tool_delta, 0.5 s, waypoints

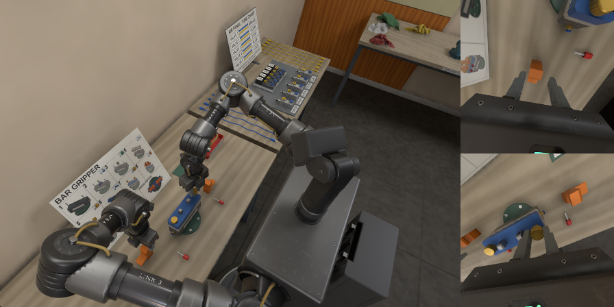R -62 931 575, 0 100 -1, 69 0 72, 25. L -223 979 371, 1 100 0, 88 0 -47, 46. Base. Camera 1886, 7 76 64, 100 -9 0

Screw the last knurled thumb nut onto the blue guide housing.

R503499508500500500494 L494498508500500500503 B500500500
